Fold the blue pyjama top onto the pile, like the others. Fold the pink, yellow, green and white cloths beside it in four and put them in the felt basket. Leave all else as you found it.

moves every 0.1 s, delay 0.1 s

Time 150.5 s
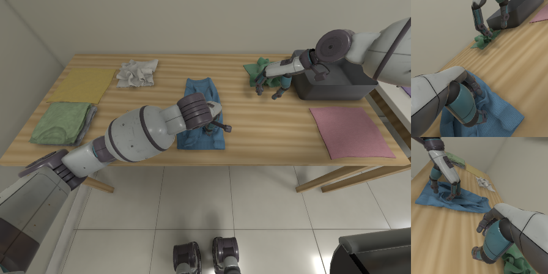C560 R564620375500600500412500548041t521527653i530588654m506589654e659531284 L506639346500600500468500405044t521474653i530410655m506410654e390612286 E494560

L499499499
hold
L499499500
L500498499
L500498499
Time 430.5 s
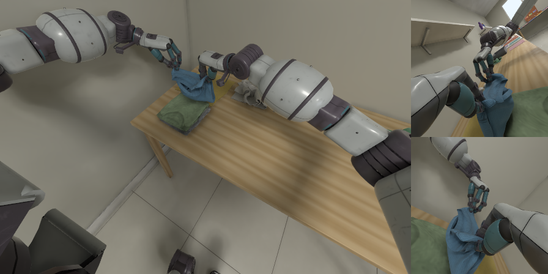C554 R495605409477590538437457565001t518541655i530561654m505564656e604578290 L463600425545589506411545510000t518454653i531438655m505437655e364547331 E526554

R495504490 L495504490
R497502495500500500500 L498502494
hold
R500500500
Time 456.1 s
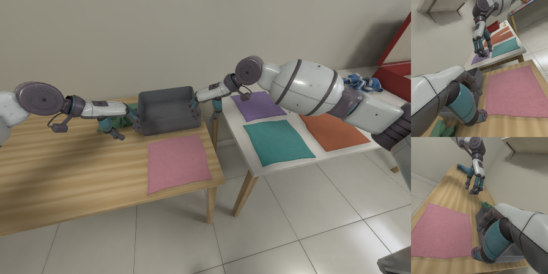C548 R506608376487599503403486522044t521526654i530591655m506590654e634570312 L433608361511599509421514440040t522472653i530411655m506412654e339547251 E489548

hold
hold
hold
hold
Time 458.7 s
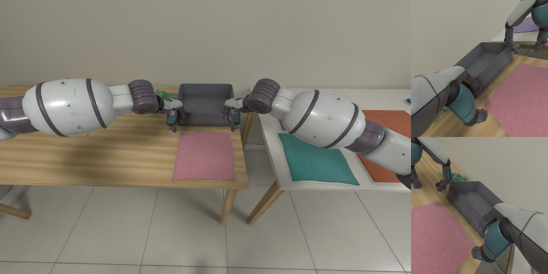C549 R526626382498600502467498595040t521527654i530588655m506588654e635580294 L467626381502600502468502405040t522472653i530411655m506412654e357554296 E500549

R496521507499512498500 L506520507499488502500e517509515
R496527506499509499500 L506525508500492502500e514513511
R495531506 L506531506500496501500e513517508
R497528505 L504529506e509514505
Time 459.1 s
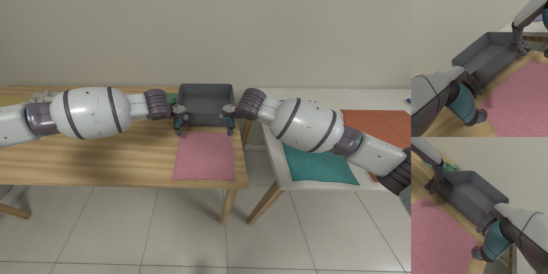C549 R525637385500600500482500598040t521527654i530588655m506588654e628586297 L469636384500600500482500402040t522472653i530411655m506412654e364559301 E500549

R498522503 L503523504500500500500
R499512501 L501513502
R500504501
R500500500500501500500
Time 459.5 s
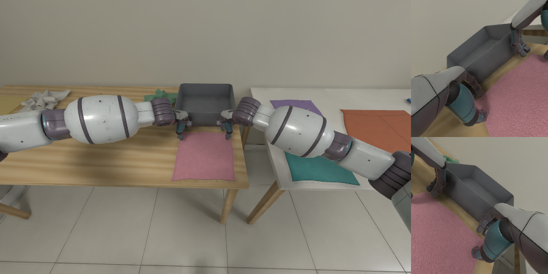C549 R524644386500600500482500598040t521527654i530588655m506588654e626590297 L471644385500600500482500402040t522472653i530411655m506412654e367564303 E500549

hold
hold
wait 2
R500502499 L501502499
R500505498 L501504499
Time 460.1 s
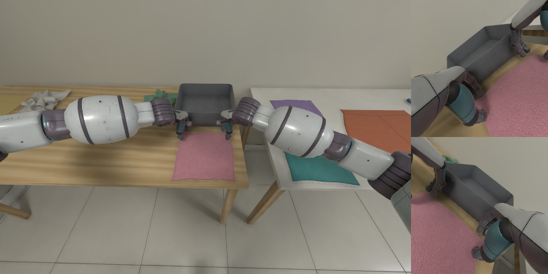C549 R524644386500600500483500599040t521527654i530588655m506588654e626590297 L471644385500600500482500402040t522472653i530411655m506412654e367564303 E500549

R500508497 L501507498
R500509497 L502508498
R500507498 L502508498
R500505499 L501506498
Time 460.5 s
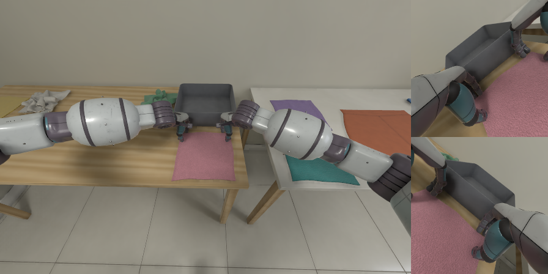C549 R524647385500600500483500599040t521527654i530588655m506588654e626592296 L471647385500600500482500402040t522472653i530411655m506412654e367566303 E500549

R500503499
hold
hold
hold
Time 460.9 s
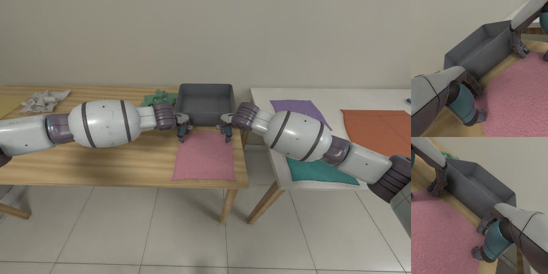C549 R524648385500600500483500599040t521528654i530588655m506588654e626592295 L471648384500600500482500402040t521472653i530411655m506412654e367566303 E500549

R500501499t500503500i500498500m500498500 L500501499t500498500i500502500m500502500
R500501498t500506500i500495500m500495500 L500501498t500495500i500505500m500505500
R501501498i500494500 L500501497t500495500
R501501498t500506500i500494500m500495500 L499501498t500496500i500505500m500505500
R501501498t500505500i500494500m500495500 L499502498t500496500i500505500m500505500
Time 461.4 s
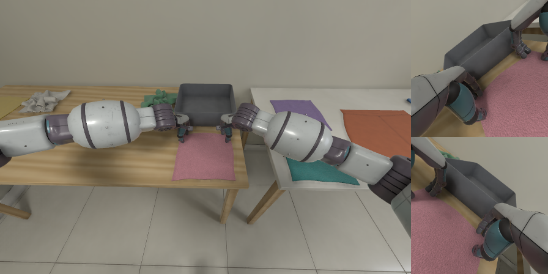C549 R524648384500600500483500599031t521532654i530583655m506584654e626592295 L471648383500600500482500402032t521468653i530415655m506416654e367567303 E500549

R500502498t500505500i500494500m500495500 L499502498t500496500i500505500m500505500
R500502498t500506500i500494500m500495500 L499501498i500506500m500505500
R501502498t500506499i500493499m500495500 L499502498t500496500i500506500m500505500
R501502497t500506499i500493499m500495500 L499502498t500496500i500506500m500505500
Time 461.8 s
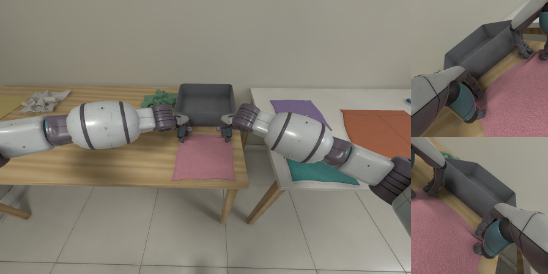C549 R524648383500600500483500599019t521538654i530577655m506578654e627593295 L471648383500600500482500402023t521464653i530420655m506421655e367567302 E500549

Rt500506500i500494500m500495500 L499502498t500496500i500507500m500505500
R500502498t500504500i500495500m500495500 L499502497t500495500i500508499m500505500
R501502498t500504500i500495500m500495500 Lt500495500i500508499m500505500
R501503497t500506500i500494500m500495500 L499502498t500495500i499508499m500505500
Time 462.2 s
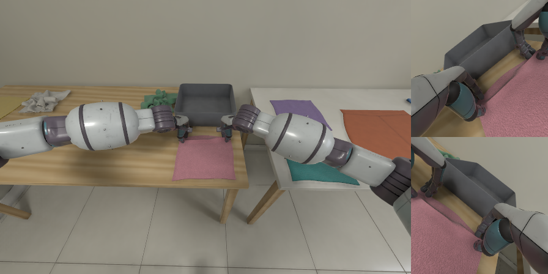C549 R524649382500600500483500599007t521544654i530571655m506572654e627593294 L471648381500600500482500402012t521460653i530427655m506427655e366567302 E500549

R501503497i500494500m500495500 L498502498t501495500m500505500
R501503497t500506500i500493499m500495500 L498502498t501495500i500507500m500505500
Rt500508499i499497499m500494500 L498502498t501494500i500507500m500506500
R500504499t500503499m500494500 Lt500494500i500508499m500506500
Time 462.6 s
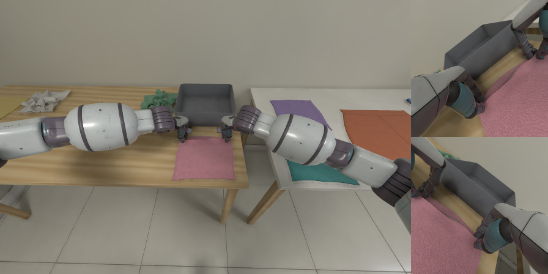C549 R524648381500600500483500599002t522545655i531568656m506568655e628593294 L471648381500600500482500402002t521455654i530433656m506433655e366567301 E500549

R500504499t500506498i499495498m500498498 Lt500494499m500506499
Rt501517495i500487496m500495497 Lt500493499
Rt502527490i499481493m500492495 Lt501487496i499509497m500505498
Rt503534486i499476490m501489494 Lt502477492i499515494m500507496
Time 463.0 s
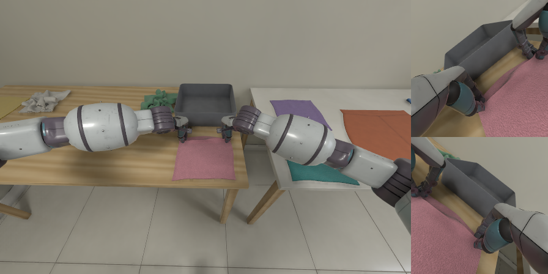C549 R524648381500600500483500599001t522546654i530567656m506567655e628593293 L471648380500600500482500402000t521453654i530437655m506437655e366567301 E500549

Rt503534486m501489495 Lt504469487i499520491m501510494
Lt504472488
Lm501506497
hold
hold
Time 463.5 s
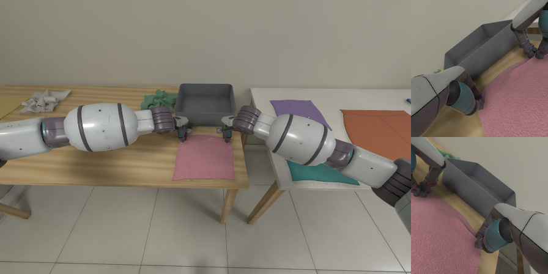C549 R524649381500600500483500599000t520547654i525567655m506565654e628593293 L471648380500600500482500402000t519449653i528438655m506441653e366567301 E500549

L499499501
L499495501
L499493501e499493501
L500492500
L501495500
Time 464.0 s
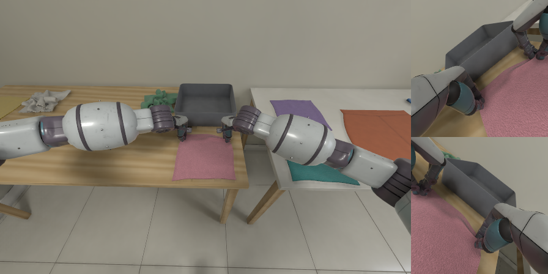C549 R524649381500600500483500599000t520547654i525567655m506565654e628593293 L471647380500600500482500402000t519449653i528438655m506441653e365566301 E500549

hold
hold
L500500501t502501500i501498500m499494501
hold
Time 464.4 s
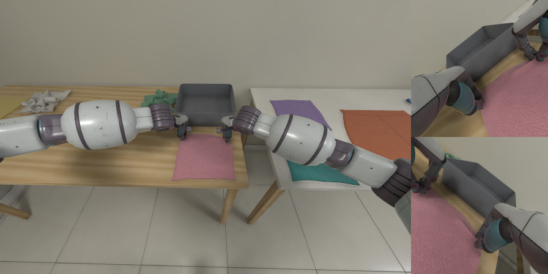C549 R524649381500600500483500599000t520547654i525567655m506565654e628593293 L471645380500600500482500402000t519449653i528438655m506441653e365565301 E500549

Lt502500499m499495501
Lt503485495i500510496m500503499
Lt503488496i500508497m501504499
Lt502492497i500505497m501501499
